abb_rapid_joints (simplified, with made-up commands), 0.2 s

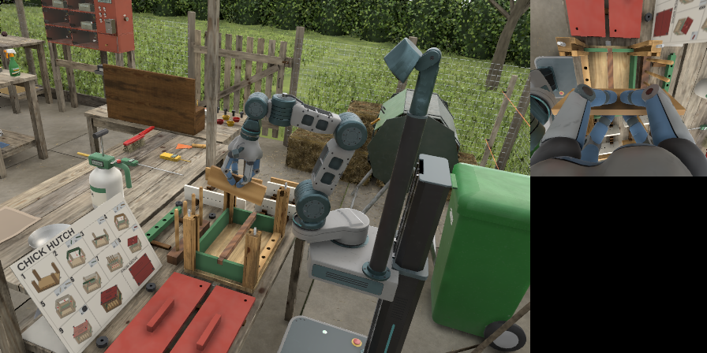R joints -38 19 -25 112 6 84 58, 428 177 345, 17 5 -98, 71 -70 9, 16, tips 0 -17 155, 17 0 155, 0 18 156, -17 0 156. Torso joints 584. Base. Camera 4 1245 950, 26 -85 -45, -94 -33 8
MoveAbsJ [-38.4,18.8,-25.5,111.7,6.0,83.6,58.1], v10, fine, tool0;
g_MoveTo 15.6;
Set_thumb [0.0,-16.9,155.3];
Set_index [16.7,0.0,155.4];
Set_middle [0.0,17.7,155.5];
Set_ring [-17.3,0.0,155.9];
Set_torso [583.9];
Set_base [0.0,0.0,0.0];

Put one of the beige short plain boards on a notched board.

MoveAbsJ [-38.8,11.4,-15.4,106.3,-1.6,83.6,73.7], v300, fine, tool0;
g_MoveTo 0.9;
Set_thumb [0.0,4.4,142.8];
Set_index [-15.6,0.0,132.8];
Set_middle [0.0,-14.6,133.0];
Set_ring [16.9,0.0,132.4];
Set_base [0.1,0.0,0.0];
